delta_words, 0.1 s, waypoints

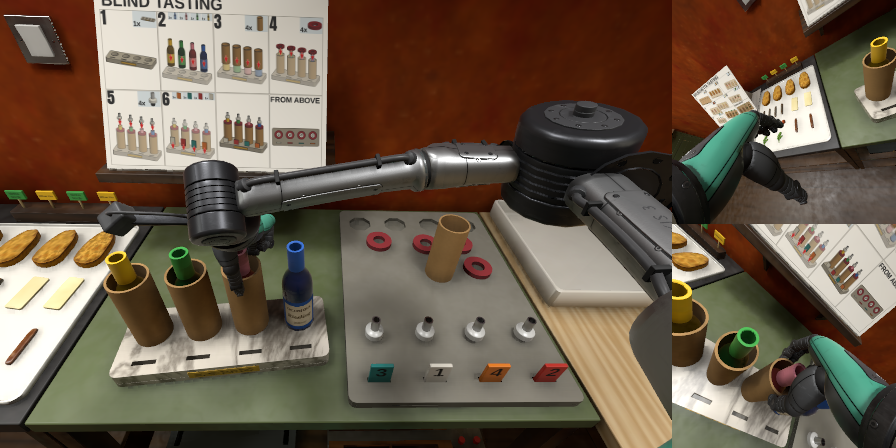R -131 374 352, 0 100 0, -11 0 99, 51, tips 15 13 124, 24 79 125, 7 79 126, -10 42 56, -22 42 51. L -486 296 137, 0 100 0, 37 0 -93, 96, tips 15 12 123, 21 -106 124, 4 -106 125, -13 -107 122, -28 -104 102. Base. Head -22 33. Camera 537, 2 62 78, 100 -4 0

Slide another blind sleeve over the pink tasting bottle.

R down 7 tipaway 0 close 14t501520497i499490499m500488497r500500501l500500500 L right 1 B500500500 E501499
